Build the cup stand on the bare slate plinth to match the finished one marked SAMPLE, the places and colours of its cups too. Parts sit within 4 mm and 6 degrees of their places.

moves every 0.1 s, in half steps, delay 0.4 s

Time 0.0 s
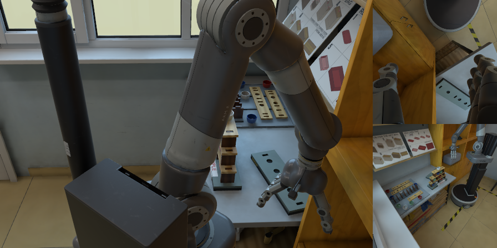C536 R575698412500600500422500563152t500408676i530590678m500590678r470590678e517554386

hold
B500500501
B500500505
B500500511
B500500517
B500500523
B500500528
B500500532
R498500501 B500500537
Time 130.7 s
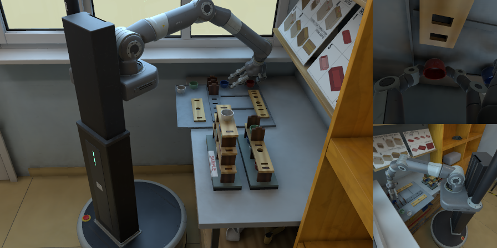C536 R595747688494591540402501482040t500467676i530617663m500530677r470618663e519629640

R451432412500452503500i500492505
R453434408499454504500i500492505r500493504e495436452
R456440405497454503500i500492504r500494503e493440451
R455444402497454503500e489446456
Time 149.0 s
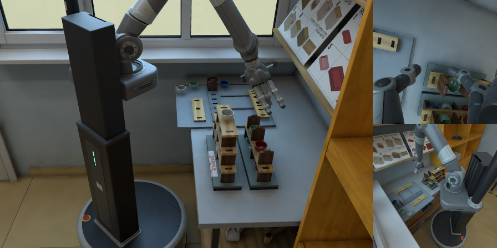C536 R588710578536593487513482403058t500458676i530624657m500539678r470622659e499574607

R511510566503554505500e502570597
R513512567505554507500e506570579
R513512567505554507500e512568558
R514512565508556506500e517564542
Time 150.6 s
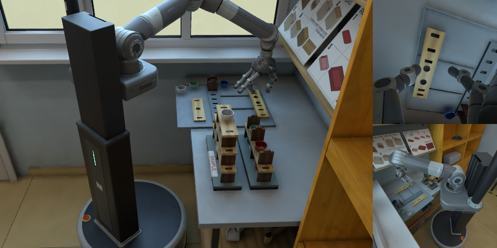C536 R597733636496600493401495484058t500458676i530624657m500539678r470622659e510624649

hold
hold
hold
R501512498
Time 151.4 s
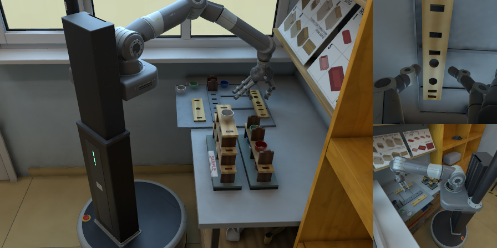C536 R599744643500600500400500497058t500458676i530624657m500539678r470622659e511630650

R498510499
R500504500
hold
hold
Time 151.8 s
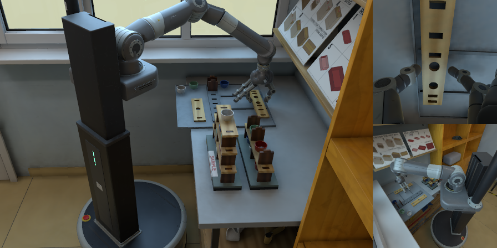C536 R599749643499600500400499497058t500458676i530624657m500539678r470622659e513633649

R500500500t500504500m500496500r500503498
Rt500505500m500495500
Rm500495500
Rt500501500m500499500
Rt500510498i500497503m500484496r500497503
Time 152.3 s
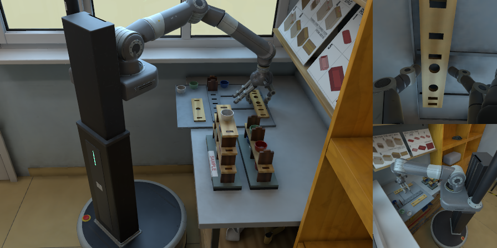C536 R599751643500600501400500497058t500458676i530624657m500539678r470622659e513634649

Rt500520495i500493506m500469490r500493506
Rt500527491m500460484
Rt500522494i500492506m500467489r500492506
R500506500t500516496i500492506m500478493r500492506
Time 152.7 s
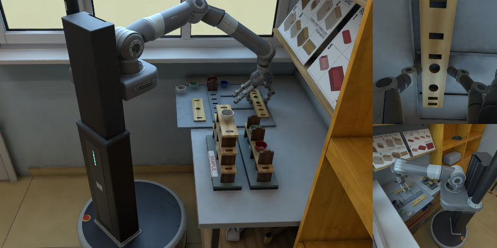C536 R599751643500600501400500497052t500461676i530624658m500536678r470624657e513634649

R500504500500500500500i500492506m500476492r500492506
R498502499t500517495i500492505m500475491r500492505
Rt500518494i500493504m500474489r500492505
R501502498t500519494i500495503m500473489r500493504
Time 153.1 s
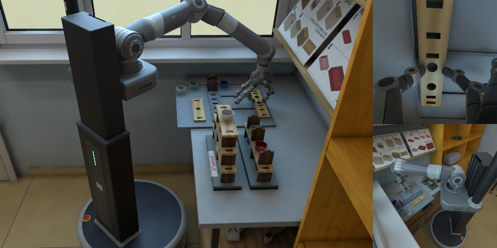C536 R599750643500600501400500497033t500469674i530615665m500525675r470615665e512633649

R501500498t500520493i500493504m500472488r500493504
R500498500
Rt500521493i500494503m500470487r500494503
R500496500t500522492i500496502m500469486r500495502
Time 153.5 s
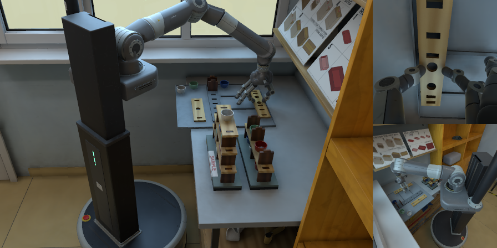C536 R599749643500600501400500497033t500468675i530606671m500525676r470606671e512633649

Ri500496502r500495502
Ri500496502r500496502
hold
hold
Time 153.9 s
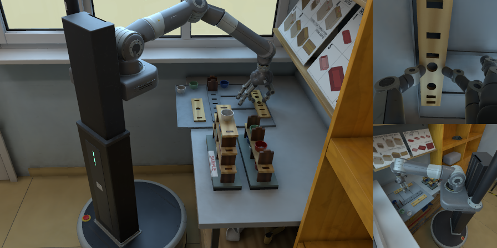C536 R599749643500600501400500497033t500468675i530600674m500525676r470599674e512632649

R491486498500490500500
R484472495500480500500
R476460491500468500500
R472454487500458500500
R471454479500450500500
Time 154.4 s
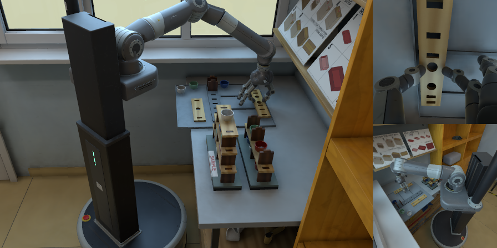C536 R599749643500600501400500496034t500468675i530596676m500525676r470595676e512631649

R470456471499446502500
R474460462499446502500
R479462455499446502500
R483464451499444502500
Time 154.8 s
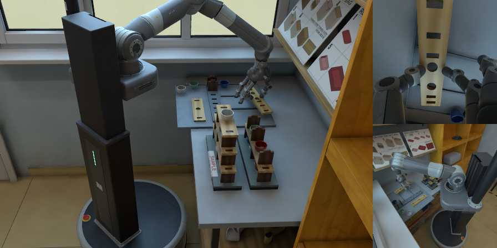C536 R593740641500600501405501469034t500468675i530596676m500525676r470595676e508618648

R487464443499444502500
R490464438499446502500
R494462434500446500500
R495464429502446501500
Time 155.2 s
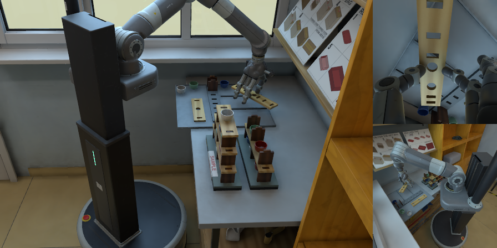C536 R588731632500600500427500432034t500468675i530596676m500525676r470595676e507605642

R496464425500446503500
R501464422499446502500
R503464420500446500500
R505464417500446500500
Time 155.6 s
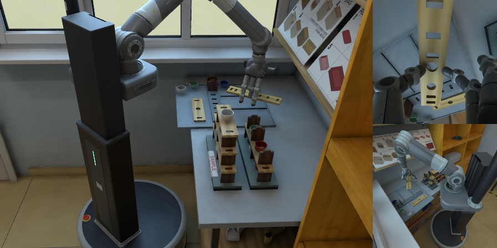C536 R586723618500600500463500407034t500468675i530596676m500525676r470595676e508594630

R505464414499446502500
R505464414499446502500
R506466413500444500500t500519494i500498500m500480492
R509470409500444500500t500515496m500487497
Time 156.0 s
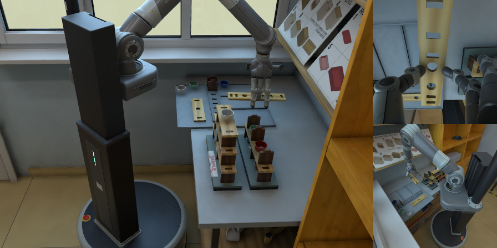C536 R586715600500600500505500400034t500468675i530596676m500525676r470595676e509586616

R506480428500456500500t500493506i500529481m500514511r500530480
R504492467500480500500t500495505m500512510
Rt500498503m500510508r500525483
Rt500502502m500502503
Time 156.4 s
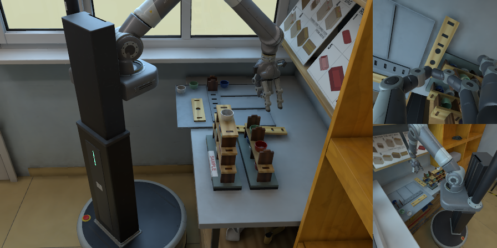C536 R588707580500600500547500411000t500484670i530595676m500502667r470595676e510582601

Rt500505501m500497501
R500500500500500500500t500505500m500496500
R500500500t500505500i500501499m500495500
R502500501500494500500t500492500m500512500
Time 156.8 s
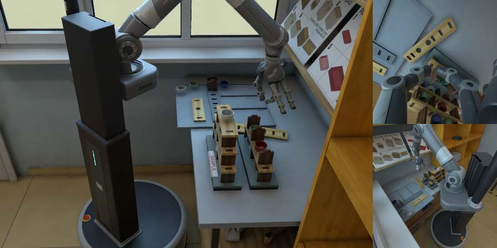C536 R588706574500600500559500419010t500480676i530623659m500513678r470624657e510581598

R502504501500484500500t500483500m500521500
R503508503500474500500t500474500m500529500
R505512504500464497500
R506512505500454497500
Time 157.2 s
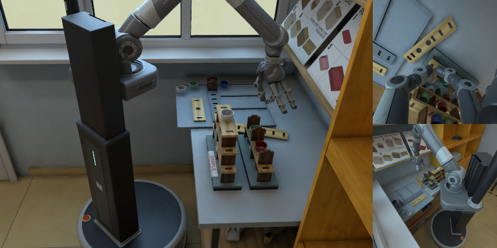C536 R588706574500600500559500420000t500485676i530624657m500509678r470625657e510581598

R507514508498448499500
R508516506500446497500
R508516506501444498500
R506514505501446498500
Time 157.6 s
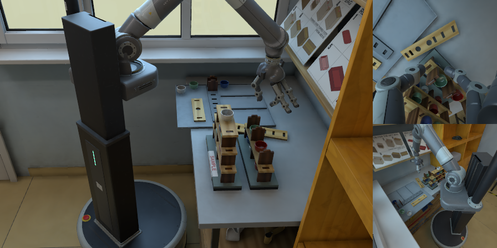C536 R589708574501600500577499436050t500462676i530625657m500536678r470625657e511582596

R508514506501446498500
R507516508501446498500
R508516506500446497500
R506516505501446498500
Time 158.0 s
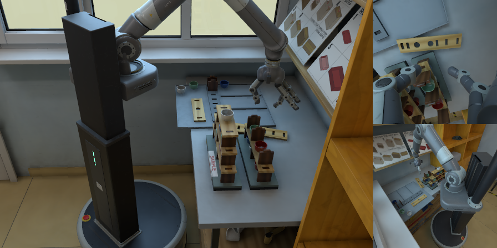C536 R591711576502600501597499474057t500459676i530625657m500539678r470625657e513583591

R506516505501446498500
R508516506501446498500
R508514506501446498500
R508516506501446498500
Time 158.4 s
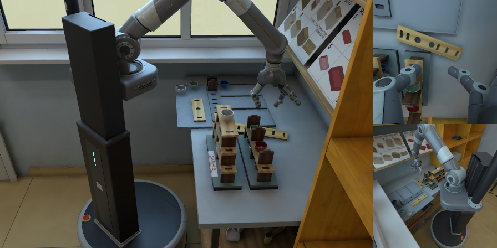C536 R593715577503600502599497517057t500459676i530625657m500539678r470625657e515584586

R508518506503446500500
R509522505503446500500
R509526505501446498500
R506538505501448498500
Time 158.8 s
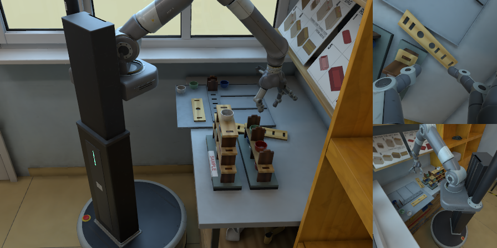C536 R594718579502600504583496556057t500459676i530625657m500539678r470625657e517587581

R506550505503452500500
R506564505502458501500
R505580504500470500500
R502578504501482498500
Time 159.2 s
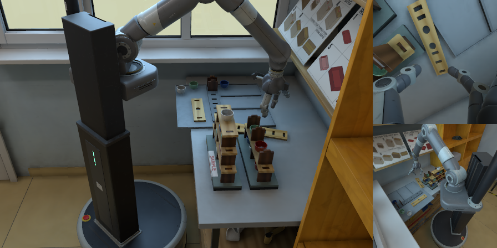C536 R596724580501600506552495585057t500459676i530625657m500539678r470625657e521593576

R500562503
R500538500
R500514500
hold
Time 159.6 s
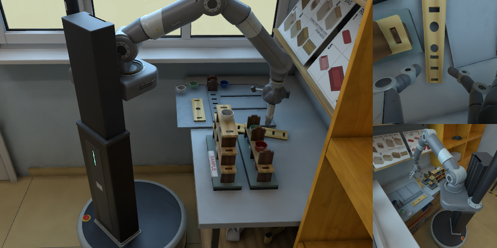C536 R597740581498600507525494597057t500459676i530625657m500539678r470625657e527604573

hold
hold
R500510500
R500520500503500500500
